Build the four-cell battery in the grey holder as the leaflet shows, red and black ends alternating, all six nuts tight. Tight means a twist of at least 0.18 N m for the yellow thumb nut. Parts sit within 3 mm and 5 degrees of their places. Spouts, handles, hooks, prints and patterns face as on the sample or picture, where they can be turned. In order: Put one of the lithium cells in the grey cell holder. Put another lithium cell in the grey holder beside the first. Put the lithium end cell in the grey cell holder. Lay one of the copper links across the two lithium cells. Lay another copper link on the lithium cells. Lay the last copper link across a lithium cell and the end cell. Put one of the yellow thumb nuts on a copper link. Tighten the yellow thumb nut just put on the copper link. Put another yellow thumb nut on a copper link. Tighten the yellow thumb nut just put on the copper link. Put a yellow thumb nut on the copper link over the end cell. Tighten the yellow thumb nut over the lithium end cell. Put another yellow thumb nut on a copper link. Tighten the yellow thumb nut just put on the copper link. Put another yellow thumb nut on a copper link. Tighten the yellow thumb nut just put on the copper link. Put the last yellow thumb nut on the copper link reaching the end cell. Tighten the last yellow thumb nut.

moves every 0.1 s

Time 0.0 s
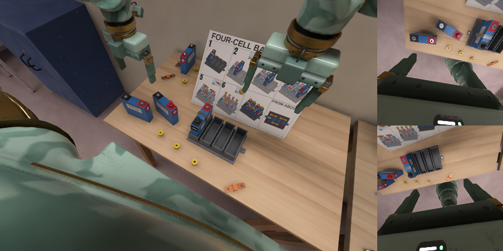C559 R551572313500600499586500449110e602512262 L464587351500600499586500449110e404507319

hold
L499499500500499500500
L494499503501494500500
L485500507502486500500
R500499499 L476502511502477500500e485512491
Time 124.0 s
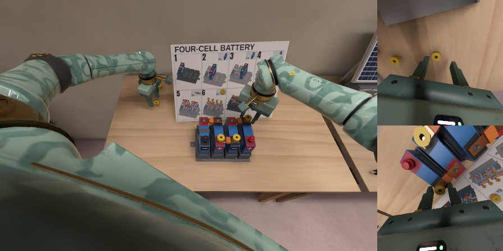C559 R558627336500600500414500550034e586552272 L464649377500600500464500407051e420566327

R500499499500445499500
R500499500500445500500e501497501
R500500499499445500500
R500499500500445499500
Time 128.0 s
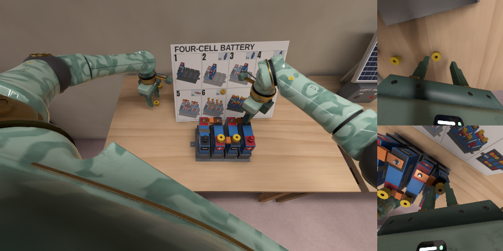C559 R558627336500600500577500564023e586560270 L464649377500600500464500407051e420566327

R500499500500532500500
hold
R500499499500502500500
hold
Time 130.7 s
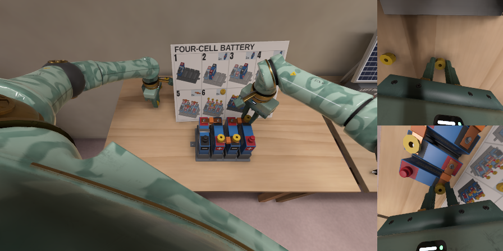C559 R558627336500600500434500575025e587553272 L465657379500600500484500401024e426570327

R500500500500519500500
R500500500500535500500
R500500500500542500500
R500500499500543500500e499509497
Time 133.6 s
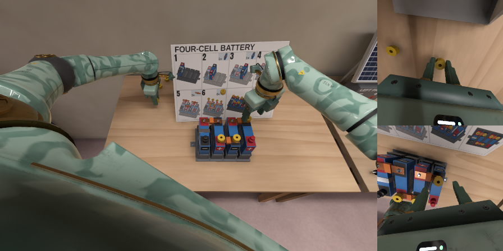C559 R561619333501600500589499546060e592557268 L467648376500600501500501400024e420566327

R534482464500492501500 L520463468500459499500
R541487455499491500500 L526467466499455499500
R544491452499490500500 L533471467499454500500
R545493451499490500500 L539473468499454500500
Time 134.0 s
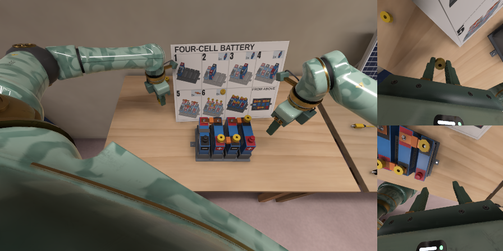C559 R577613316500600501582499557060e613554253 L477633362500600501560501420024e416560328

R545494451499490500500 L543475469499456499500
R546494450499490500500 L545475470500456499500
R545495450499490500500 L545477471500457500500
R545495451499490500500 L546478471499457500500
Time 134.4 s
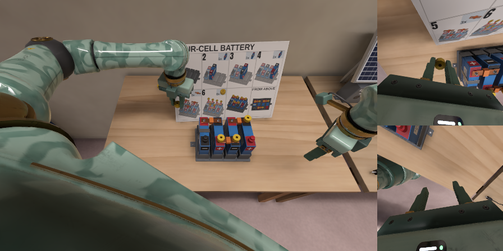C559 R597610295500600501573499568060e628550230 L496623349500600501596500472024e426559333

R545495451499490500500 L546481472499457500500
R545495451499490500500 L544485473500458499500
R541495454499490500500 L536494477500465499500
R536495460499491500500 L526503483500474500500
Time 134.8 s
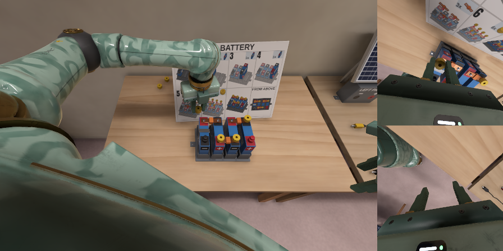C558 R615608275500600501562500579060e634545205 L514617338500600500595500530024e441558338

R526496471499494499500 L515511491500485500500
R516497482499497499500 L507513496500493499500
R507499492 L501509499
R501500498500500500500
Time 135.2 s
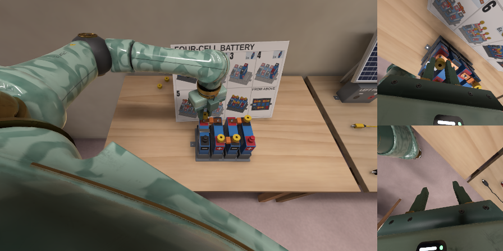C558 R623607266500600500557500582060e634542195 L518622336500600500590500544024e446560337

R500500500 L499500500
hold
hold
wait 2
R500500501
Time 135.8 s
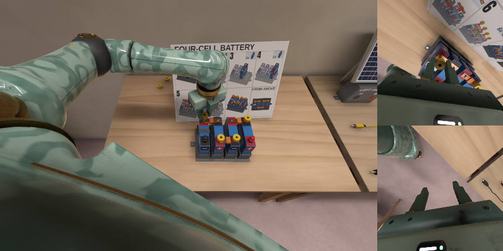C559 R624607266500600500557500582060e634542195 L518622336500600500590500544024e446560337

hold
hold
hold
L500502500500504500500
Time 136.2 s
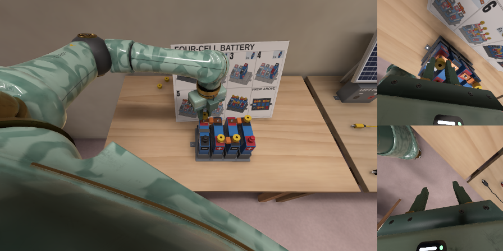C558 R624607267500600500557500582060e634542196 L518622336500600500590500543024e446560337

L500505500500507500500
L501507500500507500500
L501507500500505500500
L500506500500503500500
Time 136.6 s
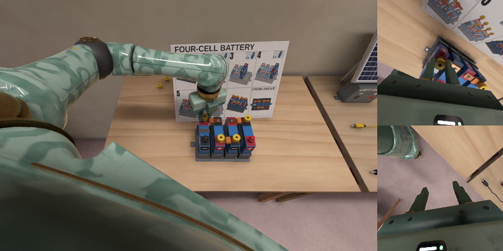C559 R624607267500600500557500582060e634542196 L518625336500600500594500535024e446562337

L499505500500505500500
L499503500500523500500
L500502500501544500500
L500502500501554500500
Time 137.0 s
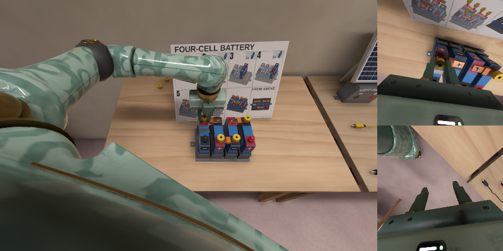C558 R624607267500600500557500582060e634542196 L518626336500600499600500491024e446563336

L499502500501556500500
L499502500500556500500
L499502500500557500500
L499502500501557500500
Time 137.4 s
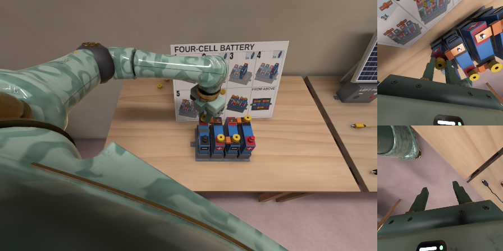C558 R624607267500600500557500582060e634542196 L518626336500600500560500420024e446564336

L499502500500557500500
L499502500500556500500
L498502500500556499500
L498502500500556500500
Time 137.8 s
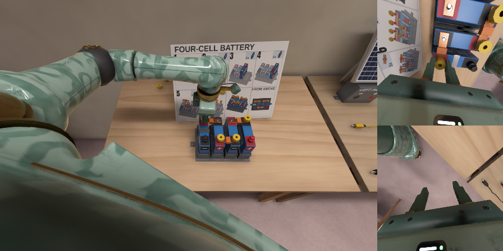C558 R624607267500600500557500582060e634542196 L518626336500600500482500402024e446566335

L498502500500557500500e498508496
L498502500500557500500
L498502501500556500500
L498502501499556500500
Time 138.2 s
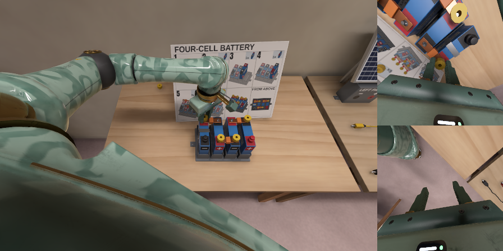C558 R624607267500600500557500582060e634542196 L518626336500600500415500448024e446568334

L499501501499556500500
L499501501499556500500
L499501501499557500500
L499501501500557500500e500508496
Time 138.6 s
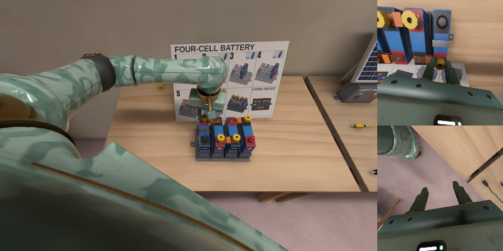C558 R624607267500600500557500582060e634542196 L518626336501600500404500528024e446570333

L499501501500556500500
L499501501499556501500
L499501501500556501500
L500501501500557500500
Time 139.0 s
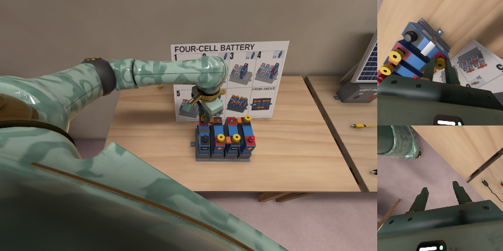C558 R624607267500600500557500582060e634542196 L518626336501600500457500590024e446572332

L500501500500556501500
L500501500500556501500
L500501500500553501500e502507496
L500501500500533501500
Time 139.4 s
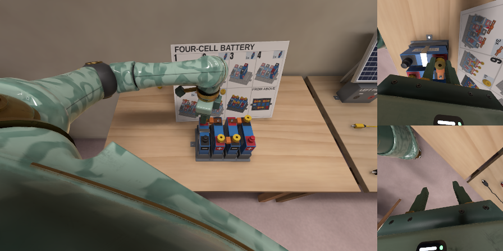C558 R624607267500600500557500582060e634542196 L518626336501600500532500595024e446574331

L500501500500513501500
hold
hold
L500500500500500500500
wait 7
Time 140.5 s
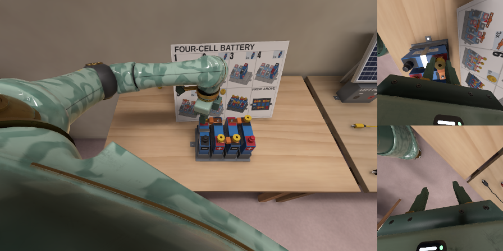C558 R624607267500600500557500582060e634542196 L518626336501600500537500593024e446574330

L500500500500500500510
L500500500500499500500
L500501499500494501500
L500501499500475501500
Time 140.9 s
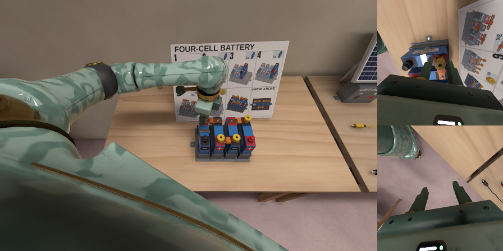C559 R624607267500600500557500582060e634542196 L518626336500600500529500596034e446574330

L500500500500456500500
L499500500500446500500
L499499500501445500500
L500499500501445500500
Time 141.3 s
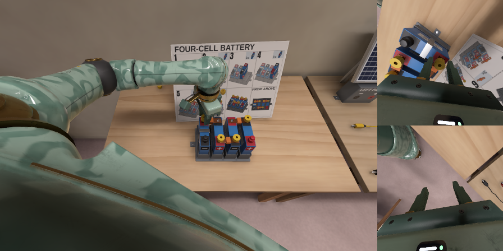C559 R624607267500600500557500582060e634542196 L518626336500600500453500588034e446572332

L500500500500445500500
L500500499500445500500
L500499500500445500500
L500499500500445500500e500499501
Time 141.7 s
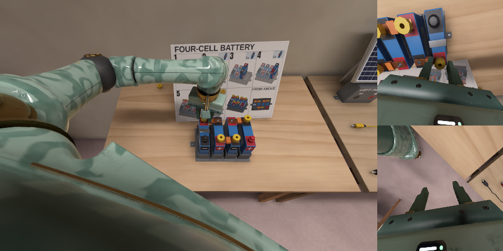C558 R624607267500600500557500582060e634542196 L518626336500600500403500525034e446570333

L499500499500445500500
L500500499500445500500
L500499500500445500500
L500499500500444500500
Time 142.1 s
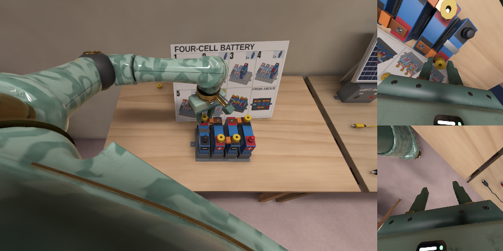C558 R624607267500600500557500582060e634542196 L518626336500600500416500446034e446569334

L499500500500445500500
L499500500500445500500
L500499500500445500500
L500499500500445500500
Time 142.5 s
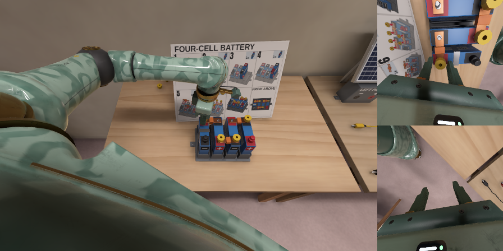C559 R624607267500600500557500582060e634542196 L518626336500600500483500401034e446566335

L500500500500445500500
L500500500500445500500
L500499499500444500500e500499500
L500499499500444500500
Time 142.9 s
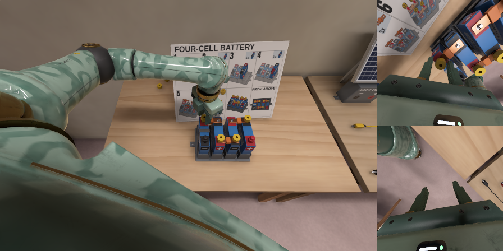C559 R624607267500600500557500582060e634542196 L518626336500600500561500421034e446565335

L500500499500445500500
L500500500500445500500
L500499500500448499500
L499499500500464499500
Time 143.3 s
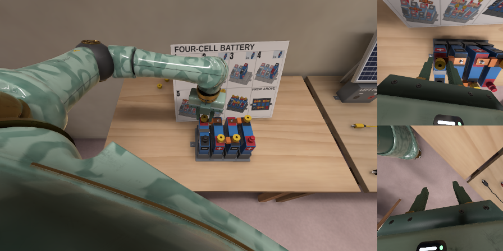C559 R624607267500600500557500582060e634542196 L518626336500600500599500486034e446563336

L499499500500483500466
hold
L500500499500504500500
L499500500500524500500
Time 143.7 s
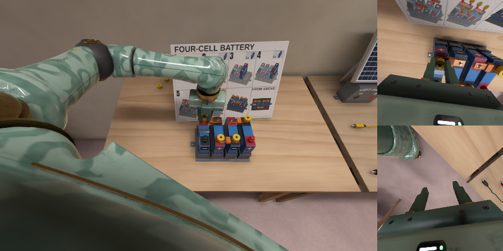C558 R624607267500600500557500582060e634542196 L518626336500600500599500488023e446563336

L499500500500544500500
L499500500500554500500
L499500500500557500500
L499500500500557500500
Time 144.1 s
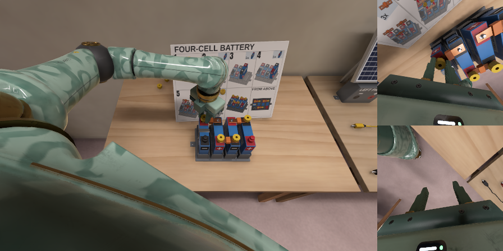C558 R624607267500600500557500582060e634542196 L518626336500600500561500421023e446564336

L499500500500556500500e500507497
L499500500500557500500
L499500500500557500500
L499500500500556500500
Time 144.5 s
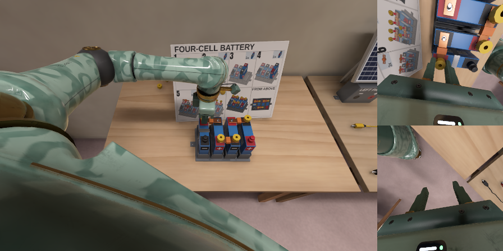C558 R624607267500600500557500582060e634542196 L518626336501600500482500402023e446566335

L499500500500556500500
L498500500500556500500
L499500501500556500500
L499500501500556501500e500507497
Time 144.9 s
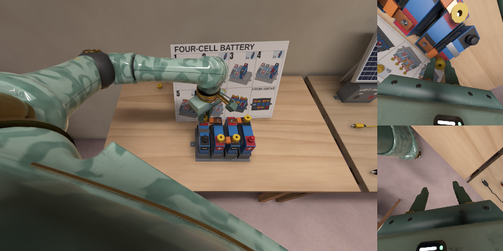C558 R624607267500600500557500582060e634542196 L518626336501600500415500448023e446568334

L499500501500556500500
L499500501500556500500
L499500501500556500500
L499500501500556500500
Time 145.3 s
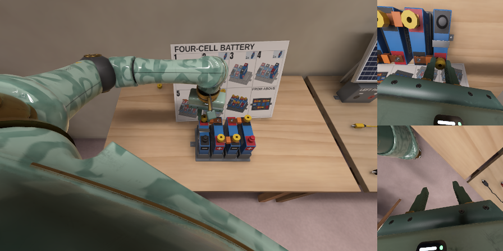C558 R624606267500600500557500582060e634542196 L518626336501600500404501528023e446570333

L499500501500556500500
L499500501500556500500
L499500500500556500500e501506496
L499500500500556500500
